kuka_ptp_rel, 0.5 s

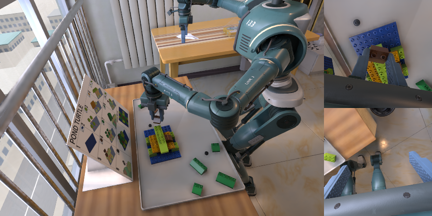R joints 96 52 -79 110 -81 103 -120, 420 -220 255, 0 0 -100, 0 -100 0, 110. L joints 65 56 -65 94 77 -95 -62, 481 319 103, -1 0 -100, -99 13 1, 30. Torso joints 342. Base. Camera 286 943 700, 20 -74 -64, -98 -19 -8

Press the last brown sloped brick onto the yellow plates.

L: PTP_REL {A1 -0.37, A2 5.26, A3 -0.26, A4 -6.12, A5 1.07, A6 3.00, A7 -47.17}
L: GRIP(0.0)
